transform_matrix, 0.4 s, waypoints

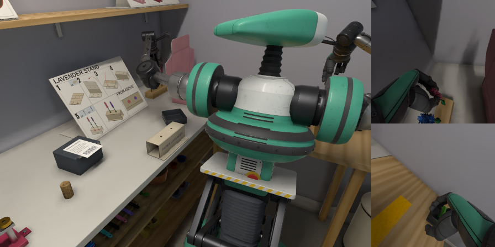R 432 -190 229, -2 1 -100, 100 1 -2, 35, tips 15 21 124, 24 72 125, 6 72 125, -10 40 66, -21 39 59. L 564 683 170, 16 -20 -97, -78 -63 0, 8, tips 15 -33 124, 24 -57 125, 6 -55 125, -10 -40 64, -21 -39 58. Base. Camera -654 -83 556, 78 39 -49, 44 -90 -2
right matrix: -0.008 1.000 -0.020 0.432 1.000 0.008 0.007 -0.190 0.007 -0.020 -1.000 0.229; gripper: 0.035; thumb: 0.015 0.021 0.124; index: 0.024 0.072 0.125; middle: 0.006 0.072 0.125; ring: -0.010 0.040 0.066; little: -0.021 0.039 0.059
left matrix: 0.610 -0.777 0.156 0.564 -0.751 -0.630 -0.198 0.683 0.252 0.004 -0.968 0.170; gripper: 0.008; thumb: 0.015 -0.033 0.124; index: 0.024 -0.057 0.125; middle: 0.006 -0.055 0.125; ring: -0.010 -0.040 0.064; little: -0.021 -0.039 0.058
base: 0.000 0.000 0.000

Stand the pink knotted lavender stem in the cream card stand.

right matrix: -0.008 1.000 -0.020 0.432 1.000 0.008 0.007 -0.190 0.008 -0.020 -1.000 0.229; gripper: 0.036; index: 0.023 0.072 0.125; ring: -0.010 0.040 0.067
left matrix: 0.610 -0.777 0.156 0.564 -0.751 -0.630 -0.197 0.683 0.252 0.003 -0.968 0.172; gripper: 0.000; thumb: 0.016 -0.037 0.123; index: 0.023 -0.055 0.125; middle: 0.006 -0.054 0.125; ring: -0.010 -0.041 0.061; little: -0.021 -0.040 0.055
